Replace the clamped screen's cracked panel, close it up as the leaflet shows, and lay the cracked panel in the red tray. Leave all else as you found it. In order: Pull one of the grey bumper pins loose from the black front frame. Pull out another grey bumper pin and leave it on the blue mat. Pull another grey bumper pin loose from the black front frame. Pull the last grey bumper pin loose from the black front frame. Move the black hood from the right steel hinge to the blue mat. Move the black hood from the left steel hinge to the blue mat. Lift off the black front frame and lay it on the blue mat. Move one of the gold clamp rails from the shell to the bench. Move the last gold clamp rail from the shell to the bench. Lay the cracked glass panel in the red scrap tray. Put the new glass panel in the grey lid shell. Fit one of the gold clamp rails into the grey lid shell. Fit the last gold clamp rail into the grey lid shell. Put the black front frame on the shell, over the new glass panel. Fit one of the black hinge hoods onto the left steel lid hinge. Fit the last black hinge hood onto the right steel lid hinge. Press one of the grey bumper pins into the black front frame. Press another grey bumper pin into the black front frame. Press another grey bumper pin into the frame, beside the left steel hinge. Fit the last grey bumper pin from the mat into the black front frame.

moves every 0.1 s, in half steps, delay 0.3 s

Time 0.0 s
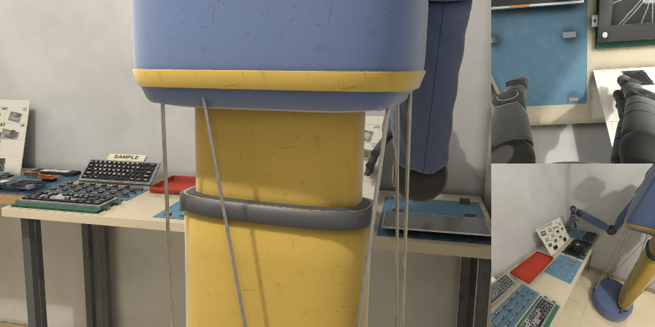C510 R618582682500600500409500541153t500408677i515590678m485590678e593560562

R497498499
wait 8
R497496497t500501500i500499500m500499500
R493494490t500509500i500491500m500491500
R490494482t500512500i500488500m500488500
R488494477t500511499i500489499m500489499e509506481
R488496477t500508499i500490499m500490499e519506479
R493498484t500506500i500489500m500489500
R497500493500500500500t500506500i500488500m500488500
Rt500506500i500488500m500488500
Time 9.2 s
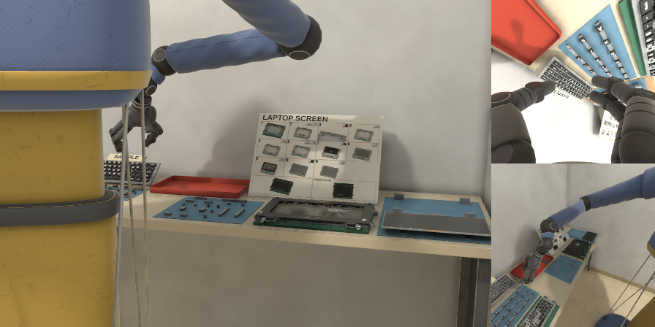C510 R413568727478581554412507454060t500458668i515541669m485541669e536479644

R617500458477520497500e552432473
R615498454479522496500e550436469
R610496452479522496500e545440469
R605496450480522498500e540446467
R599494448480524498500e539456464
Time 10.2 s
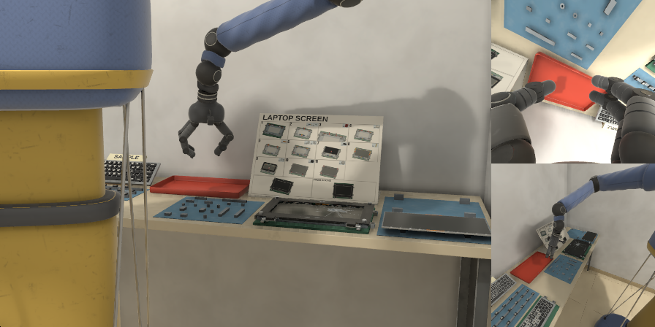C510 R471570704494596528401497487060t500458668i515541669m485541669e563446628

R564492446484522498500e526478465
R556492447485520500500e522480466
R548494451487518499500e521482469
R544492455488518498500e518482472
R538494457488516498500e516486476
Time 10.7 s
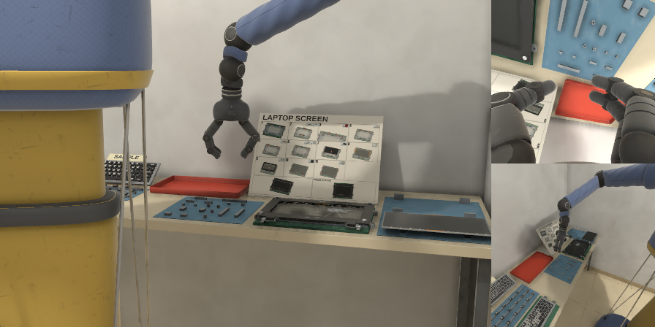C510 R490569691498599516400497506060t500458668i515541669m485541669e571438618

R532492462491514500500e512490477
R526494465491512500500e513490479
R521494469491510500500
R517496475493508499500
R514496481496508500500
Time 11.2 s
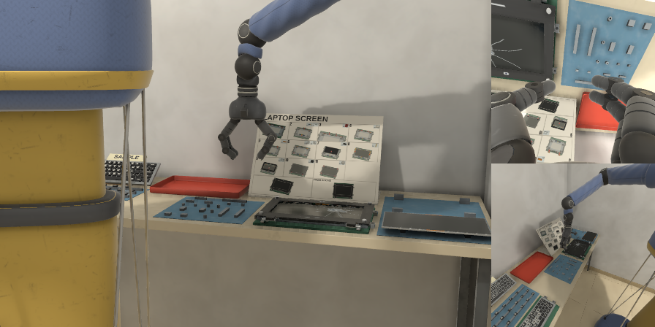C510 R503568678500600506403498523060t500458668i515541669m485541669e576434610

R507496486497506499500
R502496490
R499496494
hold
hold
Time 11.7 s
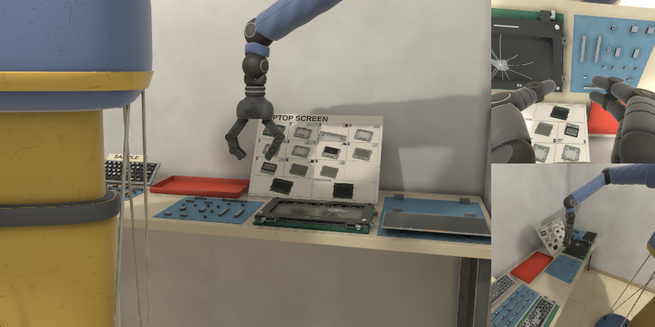C510 R507568672500600501405500530060t500458668i515541669m485541669e578433606

hold
hold
R497496497
R494494496
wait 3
R500504489t500504496i500493491m500493491
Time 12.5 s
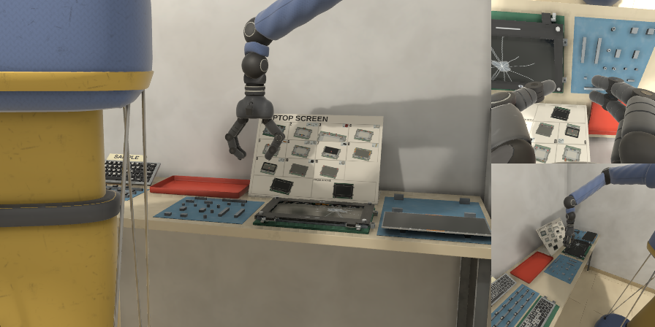C510 R507567671500600500405500531060t500458668i515541669m485541669e578433606

R501514478t500512491i500488491m500488491
R504526463i500489494m500489494e508506483
R506538449498500501500i500490498m500490498e510510478
R508548438t500503499i500488500m500488500e515514469
R509554431t500502500i500495500m500495500e517518464
R509554431t500503500i500495500m500495500e515518465
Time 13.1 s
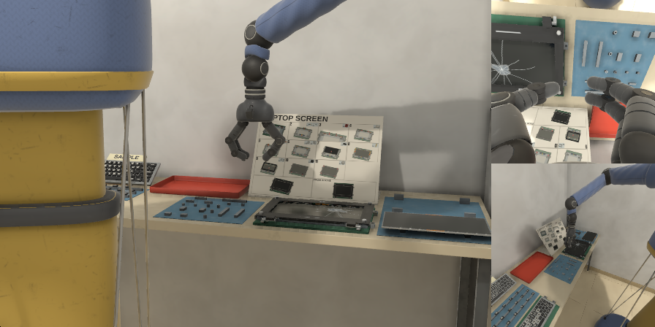C510 R508570668500600500405500531040t500468660i515530661m485530661e579434605

R509554435t500505500i500497500m500497500e512520468
R506554445t500506500e511518476
R506552454t500505500e506516484
R503548468t500505500e503516492
R500544476t500500499i500498499m500498499e499512503
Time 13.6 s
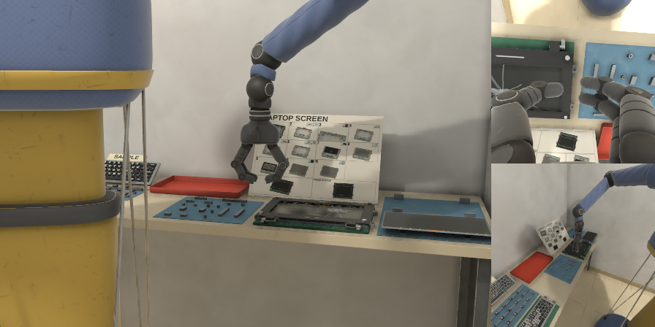C510 R510585651500600499405500531024t500473659i515520660m485520660e582438598

R499534487t500502498i500497498m500497498e497516503
R498522496t500501500i500499500m500499500e498514501
R498510496t500503499i500499499m500499499e502510495
Rt500501501i500501501m500501501
hold
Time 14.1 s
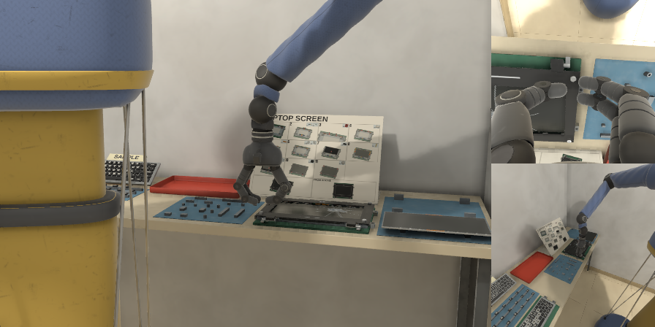C510 R511597644500600499405500530016t500478658i515517660m485517660e581442598

hold
R497506499i500501500m500501500
R498514501
R498516501
R499514498
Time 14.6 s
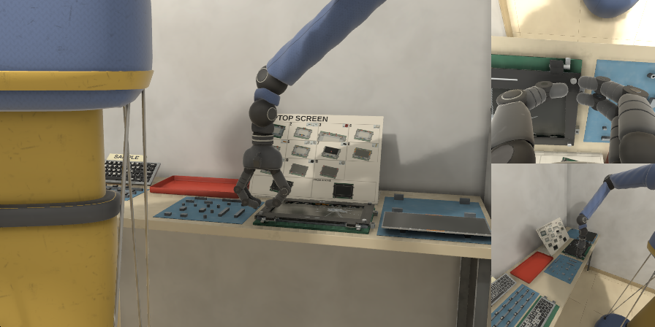C510 R511599643500600499405500531015t500480658i515517660m485517660e581444597

R498510496
R498506496
R497502499
R497502499
hold
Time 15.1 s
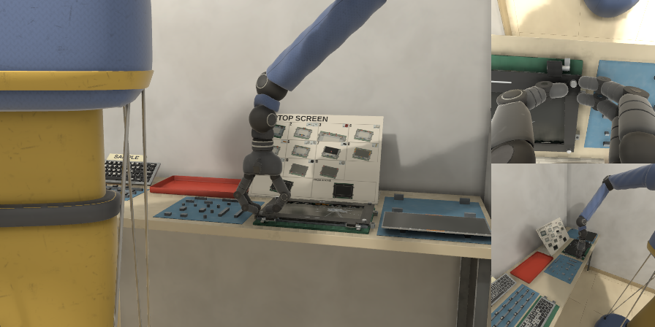C510 R512603644500600499405500531015t500480658i515518660m485518660e580445599

hold
R497498499t500500501m500501501
R497496497i500501501
hold
R498500496
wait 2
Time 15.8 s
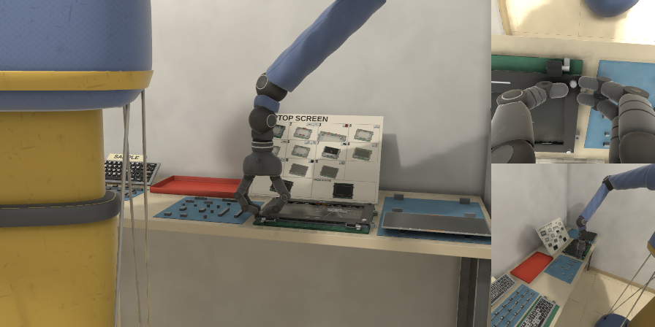C510 R511604644500600499405500531015t500480658i515518660m485518660e580446600

Rt500505500i500495500m500495500
hold
Ri500495500m500495500
Rt500503500i500495500m500495500
Rt500498500i500495500m500495500
Ri500500501m500495500
Rt500500499i500499500m500501500
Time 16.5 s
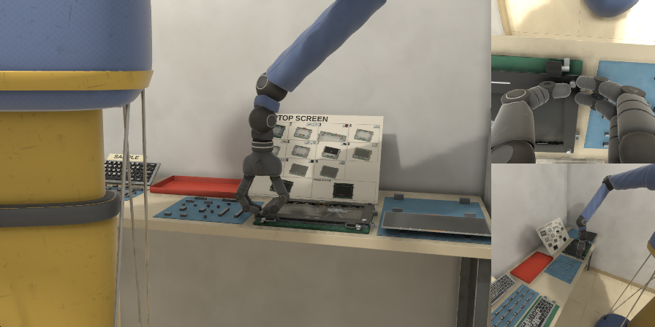C510 R511604644500600499405500531006t500485658i515514660m485514660e580446599

Rt500506497i500496497m500497498
Rt500512494i500491495m500493496
Rt500515492i500488493m500490494
R497498499i500487493
R497492499t500514492i500486493m500495498
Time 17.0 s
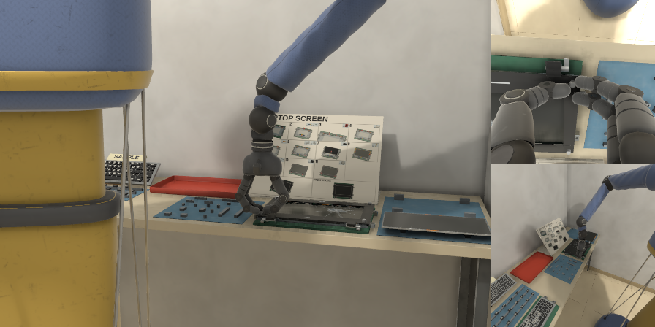C510 R511604644500600499405500531004t500485658i515512660m485509659e580446599

R495490498i500485493
R497488497t500514491i500484492m500496498
R497486497t500515491m500495498
R497486497
R496488500t500515490i500483490
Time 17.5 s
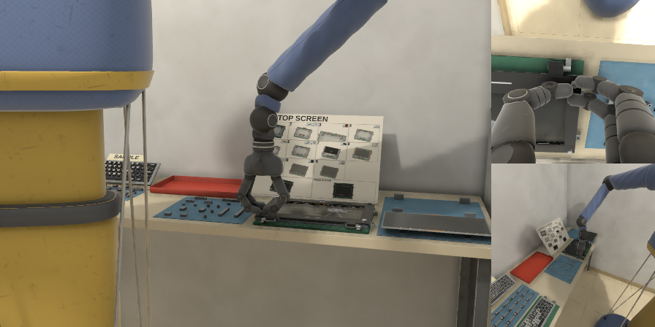C510 R512603643500600499405500531000t500488658i515512661m485501656e580445599

hold
Rt500516490i500482490m500494497
hold
hold
R495494498
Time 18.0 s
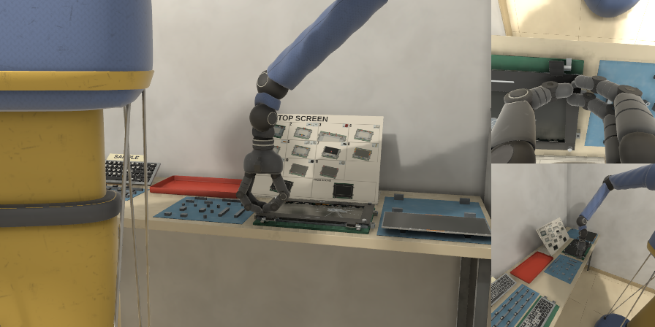C510 R512602643500600499405500531000t500488659i515512662m485500656e581445598

hold
hold
R496492500
R496490500
hold
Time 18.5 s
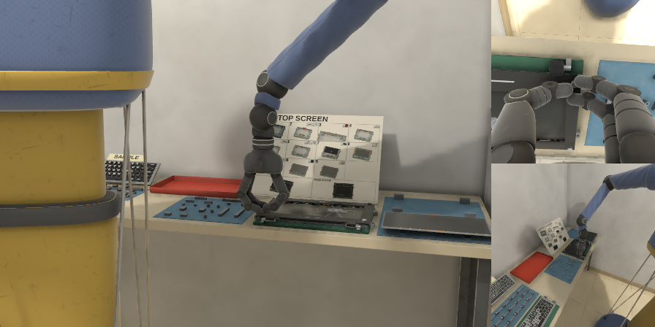C510 R512602643500600499405500531000t500488660i515511662m485500657e581445598

hold
hold
hold
hold
hold
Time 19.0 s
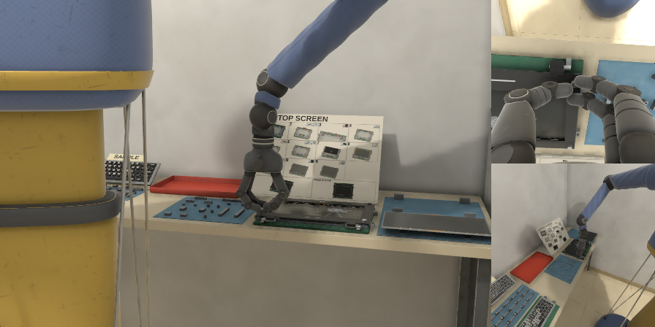C510 R512601643500600499405500530000t500488660i515511662m485500657e581445598

Rt500513492i500487492m500496497
Rt500504497i500495497m500499499
Rt500499500i500501500m500501500
Rt500498500i500502500m500502500
Rt500497500i500504500m500504500
Rt500496500i500505500m500505500
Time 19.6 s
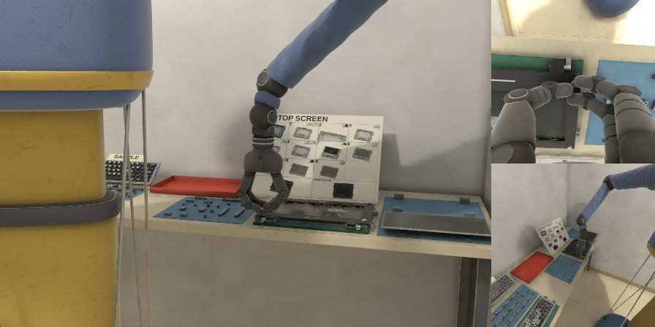C510 R512601643500600499405500530000t500488660i515511662m485500657e581445598

Rt500492499i500507499m500514502
Rt500495499i500504498m500513502
Rt500498499m500510502
Ri500500499m500505501
hold
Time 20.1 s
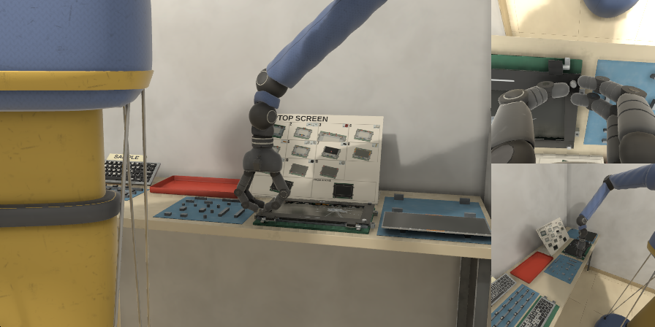C510 R512601644500600499405500531011t500481659i515518662m485510658e581445598

hold
Rm500501501
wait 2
R498488496
R499478498
R502472510
R507474525
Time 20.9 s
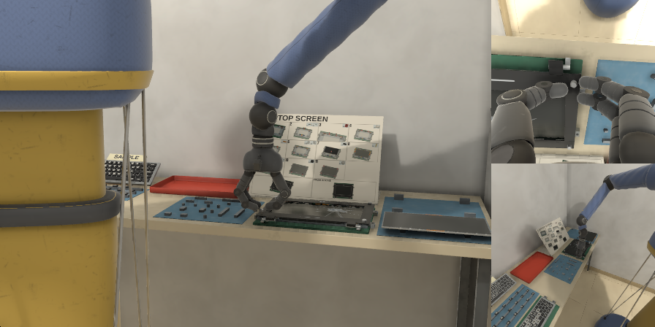C510 R512601644500600499405500531016t500480659i515518660m485518660e581445598

R513480549e496490515
R520486570e487494530
R523492588e484498538
R528496595e481502541
R528496599e477502547
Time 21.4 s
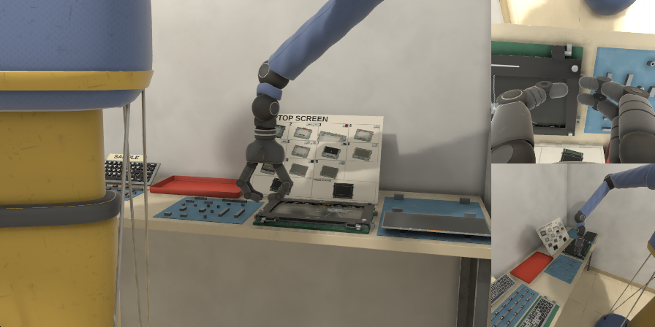C510 R514595651500600500405500530016t500480659i515518660m485518660e581442598

R529496596e475502548
R527496591e473502549
R524496581e475500543
R518504566
R513510545
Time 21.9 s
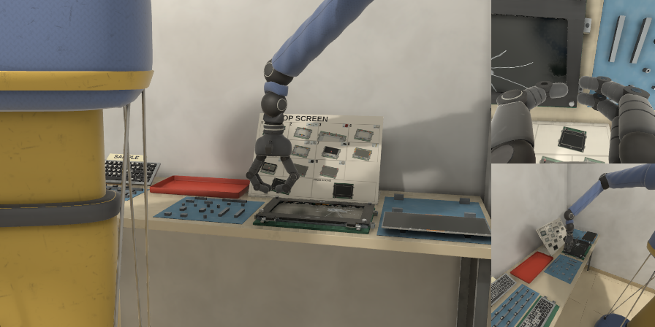C510 R522595676499600499405500531016t500480659i515518660m485518660e576442609

R506514524
R501514506
hold
R498500496
hold
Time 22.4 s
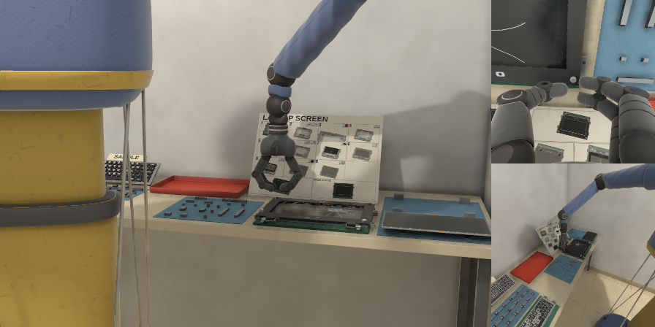C510 R526598689500600499405500531016t500480659i515518660m485518660e571443618

hold
R499506498
R499512498
R499516498
R499514498
R498510496
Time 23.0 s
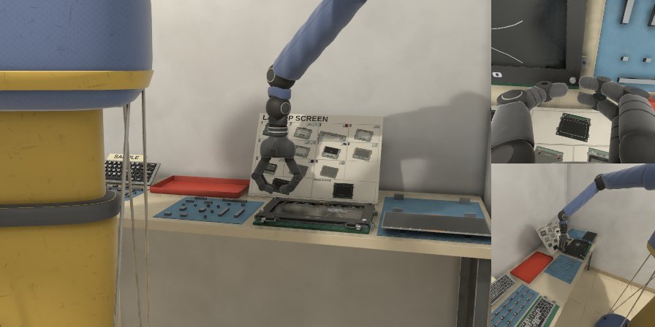C510 R526600689500600499405500531016t500480659i515518660m485518660e570444618

R497504497
R497502499
R499502498
hold
hold
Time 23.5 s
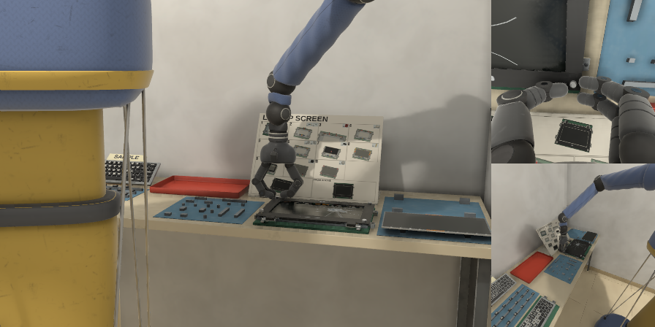C510 R526604689500600499405500531016t500480659i515518660m485518660e569446619

Rt500504501i500495501m500495500
hold
Rt500504501m500495500
Rt500503500i500495500m500495499
Rt500503500i500495500m500495500
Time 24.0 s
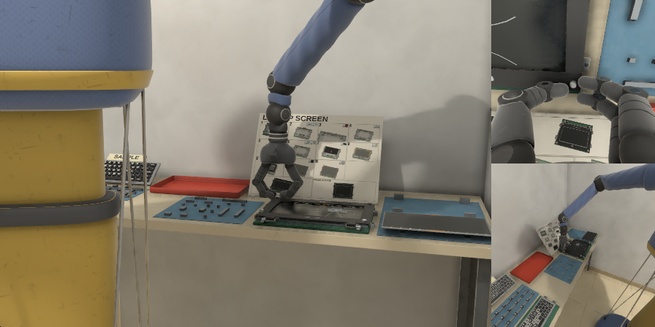C510 R526604689500600499405500531011t500482658i515516660m485516660e569446619

Rt500503500i500499500m500495500
Rt500501499i500498499m500499499
Rt500507495i500493496m500496496
Rt500512492i500488494m500492494
Rt500513491i500487493m500491494
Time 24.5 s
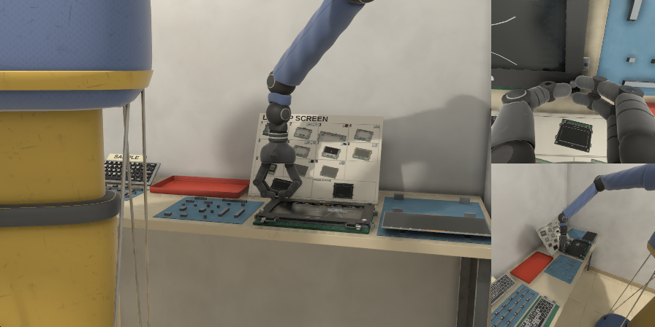C510 R526604689500600499405500531003t500486659i515513660m485508660e569446619

R497498497t500514491i500486493m500493497
R498494496i500485492
R498490496t500515492
R497488497i500485492m500497499
R497486497
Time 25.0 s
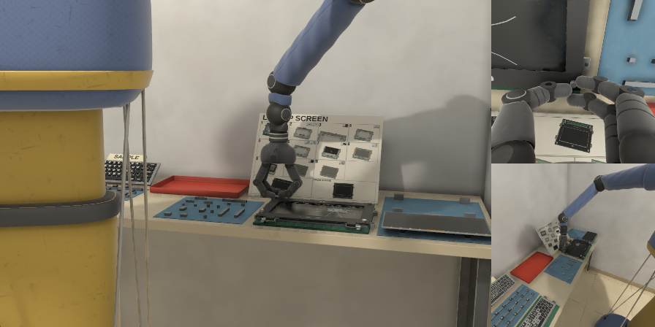C510 R526604689500600499405500531000t500487658i515513660m485501654e569446619

R497486497t500515490i500483492m500495498
hold
R497490497
Rt500516489i500482490m500494497
hold
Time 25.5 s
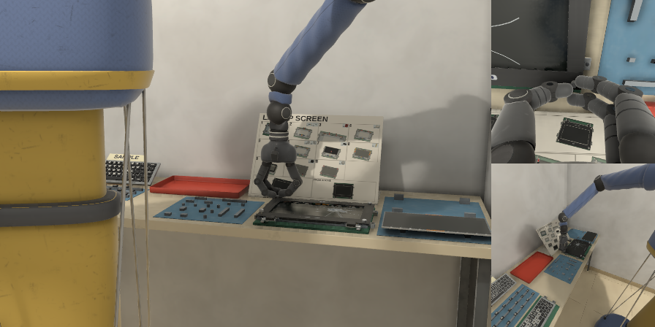C510 R527603689500600499405500531000t500488659i515512661m485501656e570446618

hold
R496492500
hold
hold
hold
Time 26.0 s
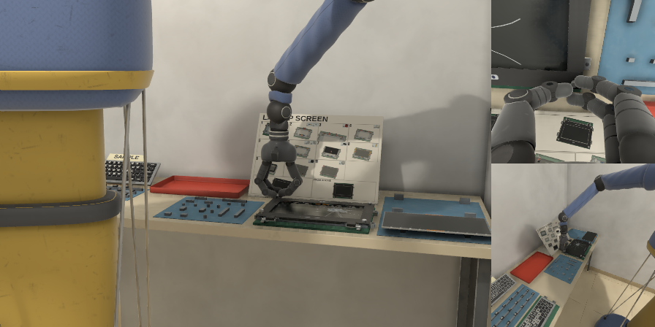C510 R527602689500600499405500531000t500488660i515511661m485500656e570446618

R495492498
R495490498
hold
hold
Rt500508495i500494497m500499499
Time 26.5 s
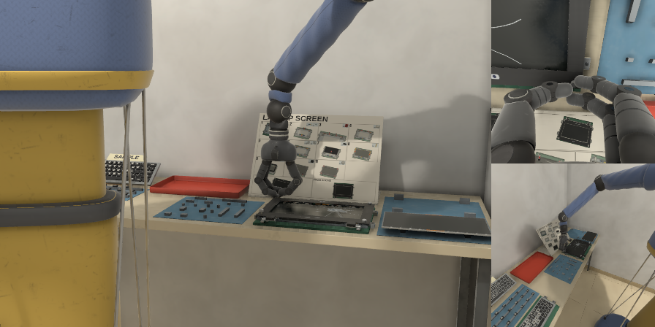C510 R527601689500600499405500531000t500488660i515511661m485500656e570445618

Rt500507496i500497499m500499500
Rt500508495m500498499
Rt500508495i500496498m500497499
R501496497t500507496i500496498m500497500
hold
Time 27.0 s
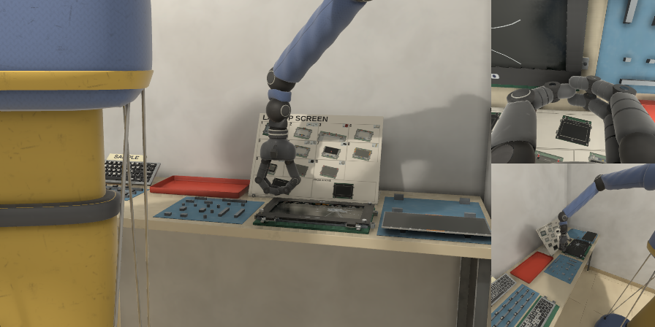C510 R526601689500600499405500531000t500493657i515503658m485502656e570445618

Rt500505497i500498499m500499501
Rt500502498i500501500m500502501
Rt500500499i500502501m500503502
Rt500499500i500502501m500504502
Rt500499500
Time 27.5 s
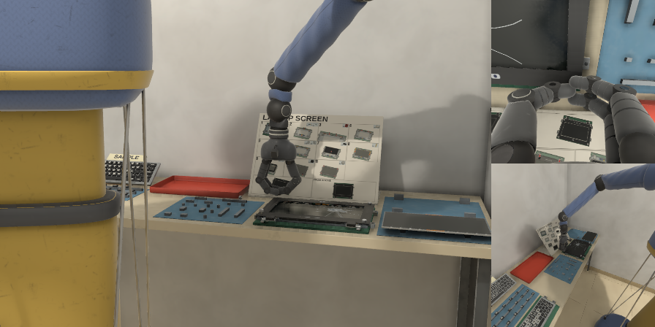C510 R526601689500600499405500531000t500493658i515503659m485502657e570445618

hold
Rt500500499m500501501
Rt500501499
Ri500499500
Rm500499500
Rt500499500i500501500m500501500
Rt500494501i500507501m500506501
Rt500490501i500512501m500511501
Rt500491501i500511501m500510501
Ri500507500
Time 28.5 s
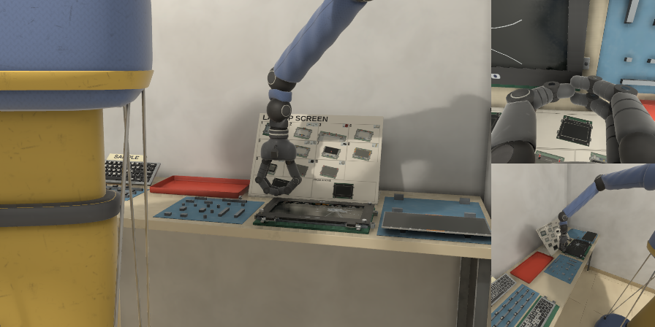C510 R526601689500600499405500531000t500491658i515505659m485506659e570445618

Rt500498500m500503500
hold
hold
hold
R499486498
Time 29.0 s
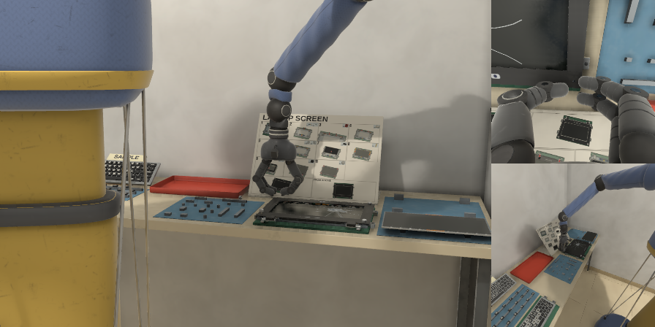C510 R526601689500600499405500531015t500481659i515518660m485518660e570445618

R503476497e506488493
R518470492e510486487
R537472486e518484472
R566480476e525488458
R588490471e529492450
R601496467e529494446
R607498464e527496447
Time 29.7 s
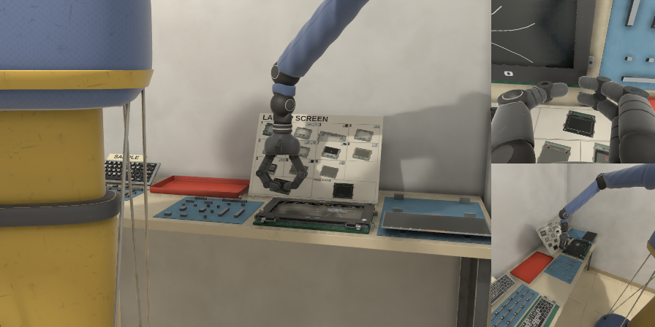C510 R530596688500600500405500531015t500481659i515518660m485518660e573442614

R610496463e524494450
R612496462
R610496463
R608498464
R608496464
